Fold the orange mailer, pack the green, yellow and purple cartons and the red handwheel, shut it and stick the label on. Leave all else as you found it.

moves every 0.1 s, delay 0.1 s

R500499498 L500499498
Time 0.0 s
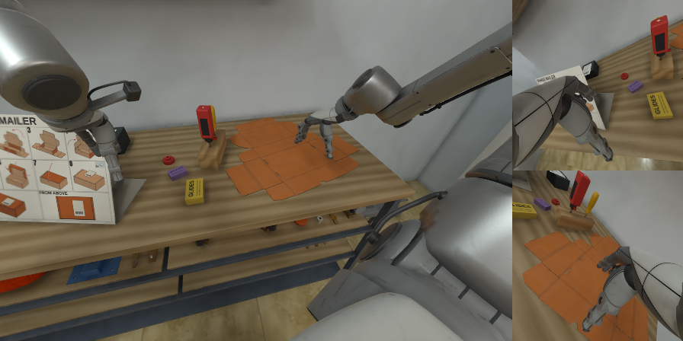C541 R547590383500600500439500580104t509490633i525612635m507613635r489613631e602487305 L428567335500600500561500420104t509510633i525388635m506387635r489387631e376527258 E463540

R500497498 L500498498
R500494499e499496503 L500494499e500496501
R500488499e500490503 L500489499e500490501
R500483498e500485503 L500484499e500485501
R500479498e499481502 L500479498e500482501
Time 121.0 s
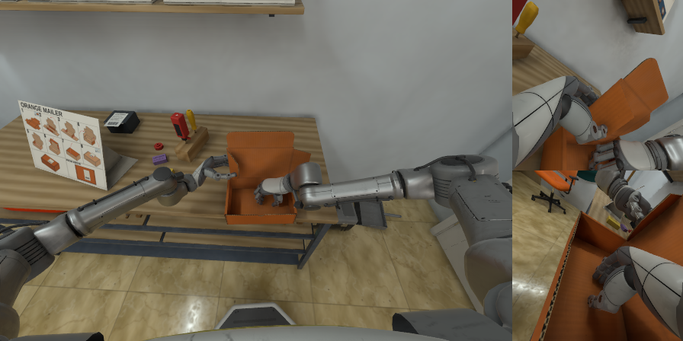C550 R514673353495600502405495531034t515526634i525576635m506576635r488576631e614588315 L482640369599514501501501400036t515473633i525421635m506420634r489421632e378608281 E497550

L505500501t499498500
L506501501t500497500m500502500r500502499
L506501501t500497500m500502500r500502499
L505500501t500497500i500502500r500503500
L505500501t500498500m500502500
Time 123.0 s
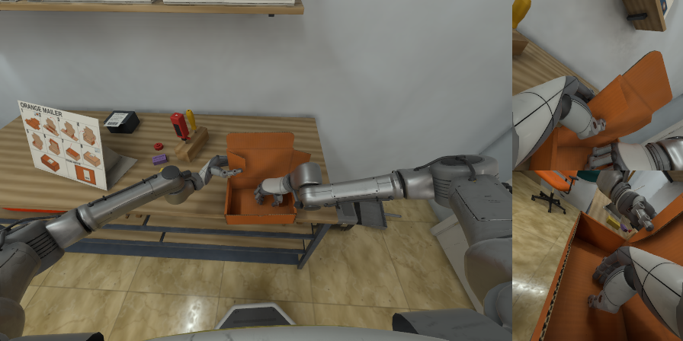C550 R514673352495600502405494531033t515527634i525576635m506576635r488576631e614588314 L487641371599514501501501400013t517462632i524433634m506432634r489430631e381608284 E497550

Lt499491497i499507498m500504499r500502499
Lt499492498i499507498m500504499r500502499
Lt498492498i499507498m500504499
Lt498490497i499508498m500504499
L500500499t498489496i499509497m500505498
L500500498t498487495i499510497m500506498r500501500
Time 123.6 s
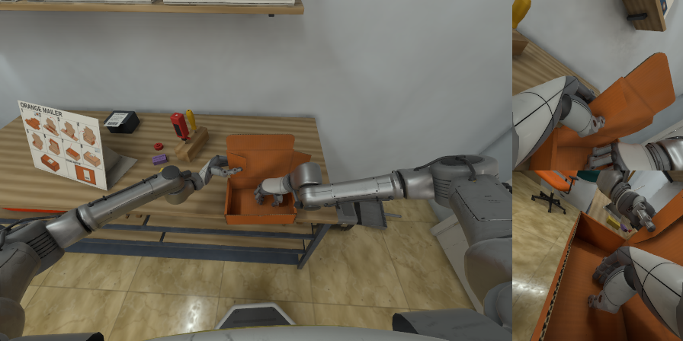C550 R514673352495600502405495531033t515527634i525576635m506576635r488576631e614588314 L487641371599514501501501400005t517457632i524437634m506435634r489433630e381608284 E497550

Rt499492502 L500500498t498486495
L500500498t498485494i499511496m500507498
L500500498t498487495i499509497m500506498
L499500498t498493498i499506498m500504499
Lt499497499i499502499m500501499
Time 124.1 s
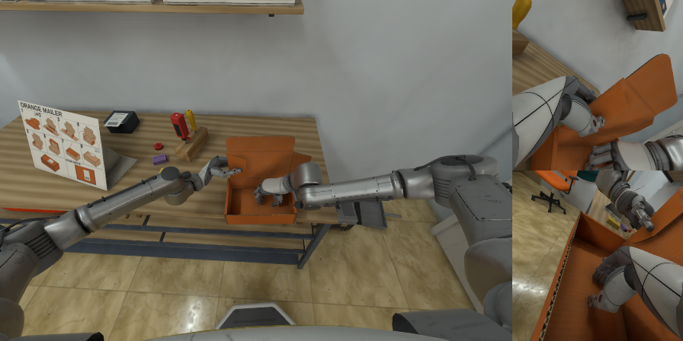C550 R513673352495600502405495531033t515527634i525576635m506576635r488576631e614588314 L486641370599514502501501400005t517457632i525437634m507436635r489433630e380608283 E497550

L499500498t500499500i499500500m500500499
Rt498491501 Lt500500499i500499500r500499500
L498500498t500499500i500501500m500501500r500501500
L495500497t500499500i500501500m500501500r500500499
L490500496t500500499i500499499m500500499r500499500
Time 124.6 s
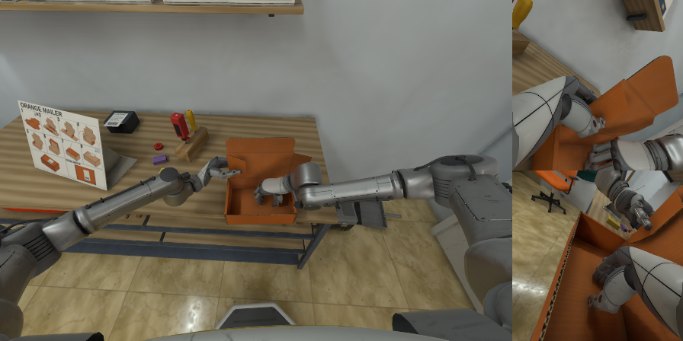C550 R513673352495600502405494531034t515526634i525576635m506576635r488576631e614588314 L485641369599514501501501400010t517460633i524435635m507433636r489431631e379608282 E497550

L484499495t499504499i500496499m499496499r500495499
L478499494t500502500i500499500m499500499r500499500
L469500495t499504500i500497500m499499499r500498500
L463500495501500500500t498509501i500494500m500496499r500495500
L473499494507503502500t498510501i500491500m500494499r500493500e498513476
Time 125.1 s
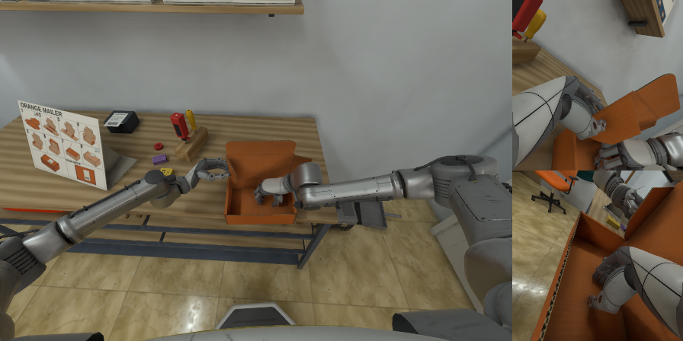C550 R513673352495600502405494531034t515526634i525576635m506576635r488576631e614588314 L474641366599514502502501400019t516465633i525430635m506429635r489427631e375609275 E497550

L487499494513506504500i500494500m501496500r500496500
L495499495516507505500i500499501m501499501r500501500
L497499494517507506500i500502500
L497498493517507506500i500502500
Rt499492502 L497498493517508505500
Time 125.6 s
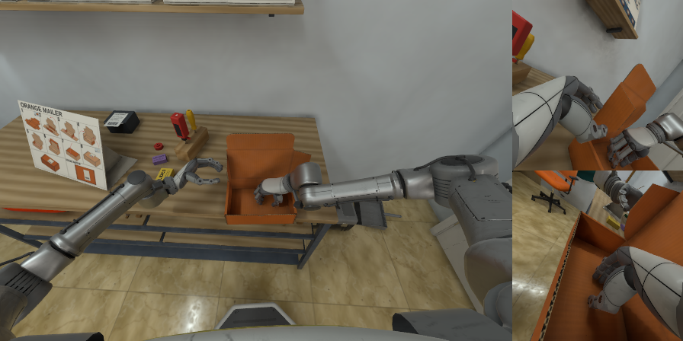C550 R513673352495600502405494531034t515526634i525576635m506576635r488576631e614588315 L467640362597525495488529405033t515474634i525424635m507424635r489423631e379620264 E497550

L496498494517508505500
L496498494517508505500
L497498494517507506500e506505502
L497498493516507506500e504502503
L497498493516508506500e505502504
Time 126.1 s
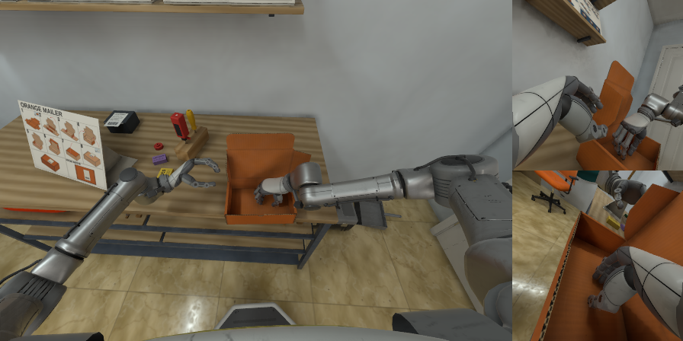C550 R514673352495600502405495531034t515526634i525576635m506576635r488576631e614588315 L464640359593537492472554421033t515474634i525425635m507424635r489423631e384624263 E497550

R503510498t498489501i500503500m500502500r500503500 L497499493517508505500e505502505
R506497495t497485501i500506500m500506500r500506500 L497498494517508505500e504501505
R508479493t497479500i500509500m500509500r500509500 L497498493517508506500
R509459492t497483499i500510500m500511500r500510500 L498497492517508506500
R512448490501500502500t499494499i500511500m500511500r500511500 L498497490517507506500
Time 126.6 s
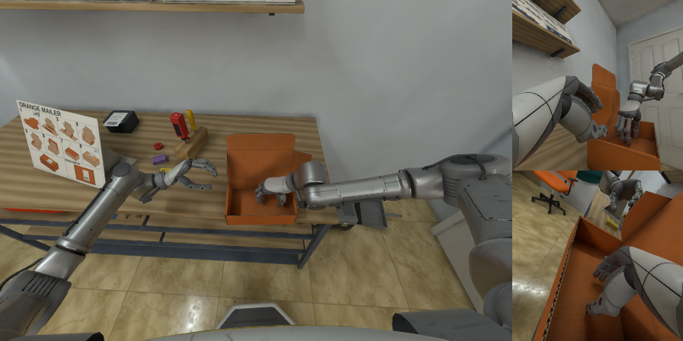C550 R516665349494600502405493531062t511507634i525585635m506585635r488586631e619583311 L462640354587549493455572447033t515474634i525425635m507424635r489423631e385624263 E497550

R523453490502500506500t500498499i500511500m500511500r500511500 L498498490516507506500
R535461492503500510500t499497500i500511500m500510500r501511500 L498499491516508506500
R546468494504500514500t499493500i500510500m500510500r501510500 L500498492517508506500
R548475495504500515500t499492500i500509500m500509500r500509500 L500499493516507505500
R531485497503500510500 L500500495510505503500
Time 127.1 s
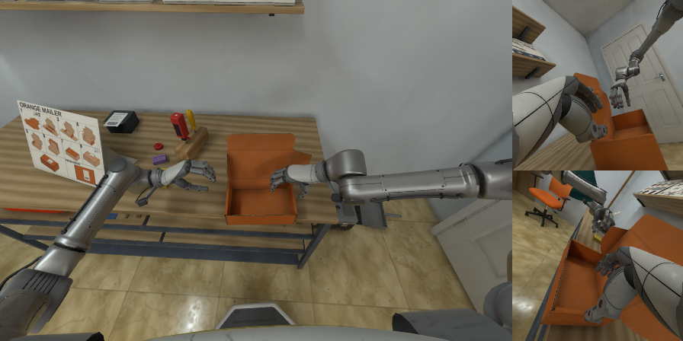C550 R531646347478597508408477531084t510501634i525601635m507601635r489602632e635570301 L461640351581559499443578474033t515474634i525425635m507424635r489423631e385624264 E497550

R511495499
hold
hold
hold
hold
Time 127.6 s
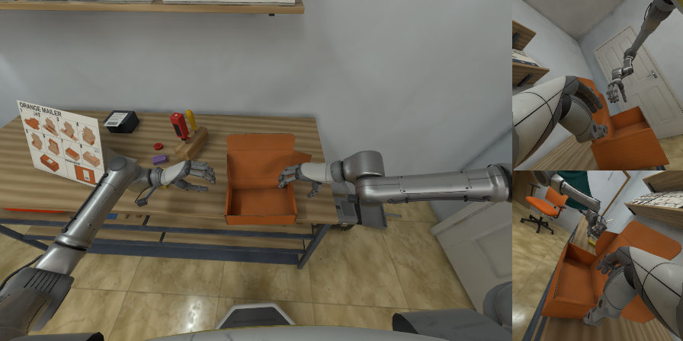C550 R536644346472596510409471530092t510497634i525605635m507605635r488606632e640564294 L461640350580560499441578480033t515474634i525425635m507424635r489423631e386624265 E497550

R501499497 L501498497
L500498497
hold
hold
L500500499
hold
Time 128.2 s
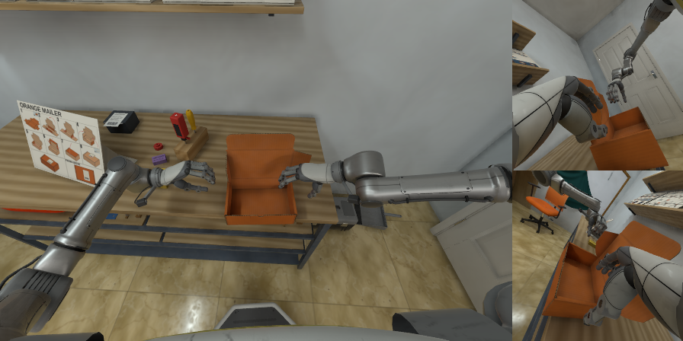C550 R536643346472596510409471530092t510497634i525605635m507605635r488606632e641564294 L461640350580560499441578480033t515474634i525425635m507424635r489423631e385624264 E497550

R508496498501500503500 L500499497503501501500
R527486496503500509500 L500499494509504504500
R542478497504500514500 L501499491512505507500e494494502
R542475500504501517500e511465483 L503499488509503511500
R533477504503502518500e508483485 L504500486504500514500
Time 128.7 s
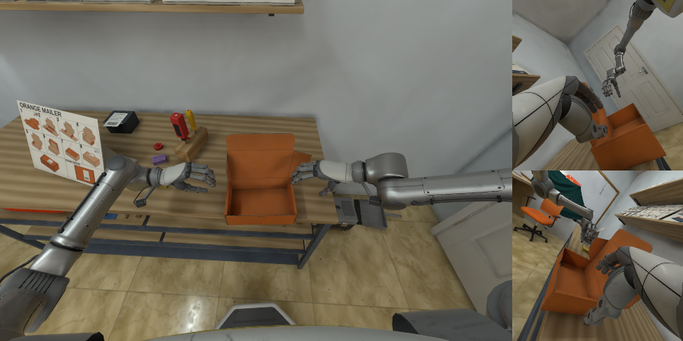C550 R550635346456589515416454529092t510497634i525605635m507605635r488606632e646551287 L461640347574567504433574493033t515474634i525425635m507424635r489423631e382622264 E497550

R521483506500503519500e504499492 L506500485501498517500
R511487508498504519500e501506500 L508501485499497518500
R506489509497505519500 L511501484498497519500
R505489510498505519500 L513502484498496519500
R504488510498505519500 L515502485498496518500
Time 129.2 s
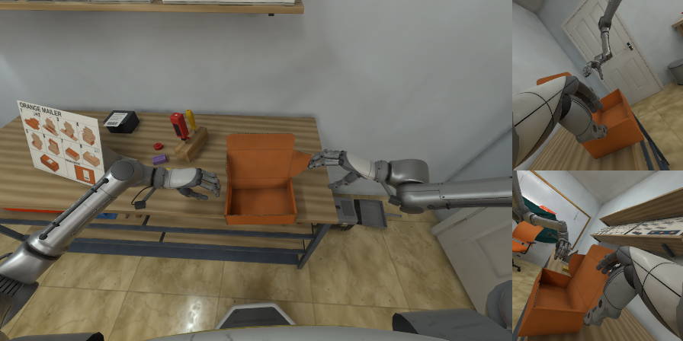C550 R556628350432571517436431535092t510497634i525605635m507605635r488606632e647552284 L464642340550587505414550489033t515474634i525425635m507424635r489423631e374615262 E497550

R503488510498505519500 L516502486498496518500
R502488511498505519500 L517502489498496518500
R501488512498505519500 L519503492498493516500
R501489512497505519500 L523504495498488511500
R501489511497505518500 L527504498498483506500e530530502
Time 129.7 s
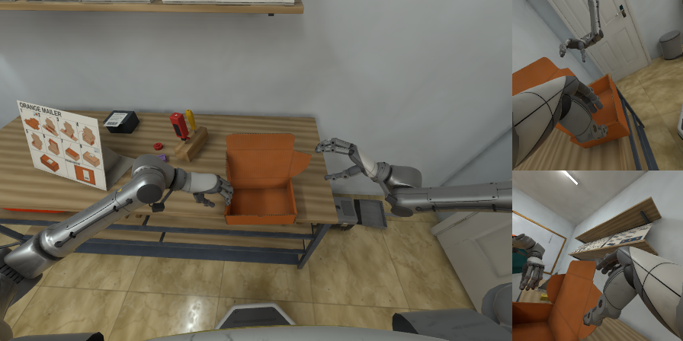C550 R557620357414545522467416542092t510497634i525605635m507605635r488606632e646560286 L473644335520598504405520478033t515474634i525425635m507424635r489423631e374611269 E497550

R499489509498505518500 L529504501499481504500e537535500
R493492510498505517500e490519511 L530503504499481504500e541533503
R482495513499504514500 L530504506499481504500
R472498515499503509500 L529505507499481504500
R465502513 L527506510499481503500
